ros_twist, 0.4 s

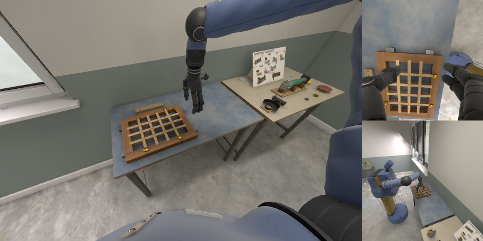R 653 -111 212, 1 1 -100, -95 -32 -1, 96, tips 0 -60 176, 15 58 178, -15 58 178. Base. Head -5 47. Camera 135 -12 645, 67 -6 -74, -8 -100 0

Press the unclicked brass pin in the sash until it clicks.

finished: true
